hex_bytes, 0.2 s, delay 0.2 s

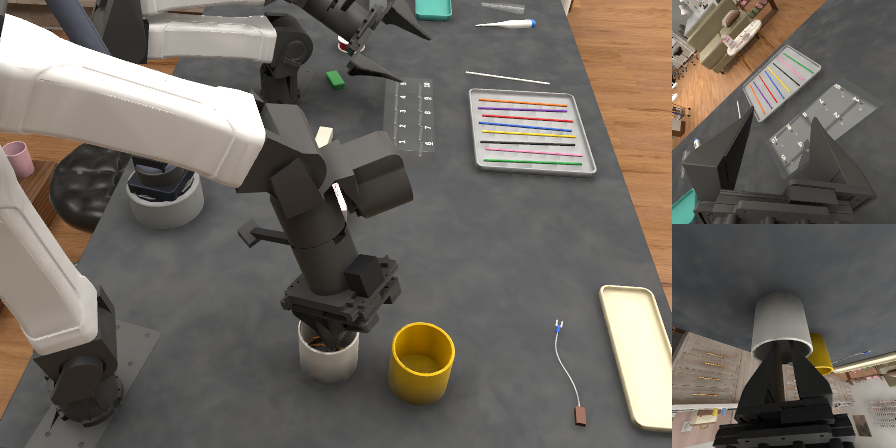R 0 570 385, 33 91 -25, 58 2 82, 13. L 119 505 852, 83 47 -31, -56 61 -56, 75. Camera 622, 1 72 70, 100 -1 0

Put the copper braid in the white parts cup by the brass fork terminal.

7FE7CE7AB83F8387EAC90800800800800800800000
